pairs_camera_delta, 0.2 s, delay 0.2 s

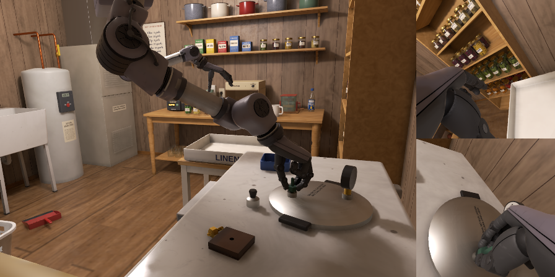R 212 117 748, 3 97 23, 100 -5 7, 10, tips 15 34 124, 21 58 125, 5 62 125, -12 43 55, -28 40 51. L 62 -264 1499, 23 92 32, -96 27 -8, 96, tips 15 12 123, 26 -105 124, 5 -106 125, -16 -106 122, -40 -102 103. Base. Camera 1210, -3 -97 -24

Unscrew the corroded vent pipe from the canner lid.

R: position x=-2 y=+1 z=-2 rotation rx=-0.8 ry=-32.9 rz=-7.4 grip=-10 thumb thumb_x=+0 thumb_y=+13 thumb_z=-4 index index_x=+0 index_y=-4 index_z=-2 middle middle_x=+0 middle_y=-7 middle_z=-3 ring ring_x=+0 ring_y=+0 ring_z=+0 little little_x=+0 little_y=+0 little_z=+0 | L: position x=+0 y=+0 z=+0 rotation rx=+0.1 ry=+0.0 rz=+0.0 | base forward=+0 left=+0 turn_left=+0.0
